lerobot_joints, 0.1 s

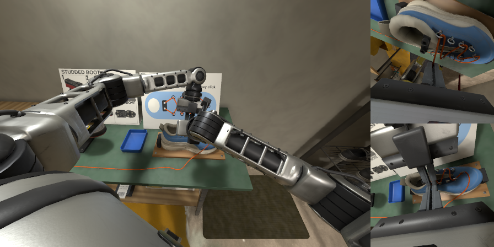R joints 59 -2 -79 98 29 -78 66, 408 184 166, 48 45 -76, 49 -85 -19, 3. L joints 74 37 -80 75 102 -107 74, 428 201 148, -50 -10 -86, 49 -85 -18, 4. Torso joints 455. Base. Head 28 45. Camera 112 39 531, 62 34 -70, 48 -88 0
{"right_j1.pos": 59.2, "right_j2.pos": -2.4, "right_j3.pos": -78.9, "right_j4.pos": 97.9, "right_j5.pos": 29.2, "right_j6.pos": -77.9, "right_j7.pos": 66.3, "right_grip.pos": 3, "left_j1.pos": 74.4, "left_j2.pos": 36.6, "left_j3.pos": -79.9, "left_j4.pos": 75.4, "left_j5.pos": 101.5, "left_j6.pos": -106.8, "left_j7.pos": 73.7, "left_grip.pos": 3, "t1.pos": 455.3, "forward.pos": 0.0, "left.pos": 0.0, "turn_left.pos": 0.0, "pan.pos": 28.5, "tilt.pos": 44.7}

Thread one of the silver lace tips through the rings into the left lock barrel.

{"right_j1.pos": 59.2, "right_j2.pos": -2.4, "right_j3.pos": -78.9, "right_j4.pos": 98.0, "right_j5.pos": 29.2, "right_j6.pos": -78.0, "right_j7.pos": 66.3, "right_grip.pos": 0, "left_j1.pos": 74.3, "left_j2.pos": 36.6, "left_j3.pos": -79.9, "left_j4.pos": 75.4, "left_j5.pos": 101.5, "left_j6.pos": -106.8, "left_j7.pos": 73.7, "left_grip.pos": 0, "t1.pos": 455.3, "forward.pos": 0.0, "left.pos": 0.0, "turn_left.pos": 0.0, "pan.pos": 28.5, "tilt.pos": 44.7}
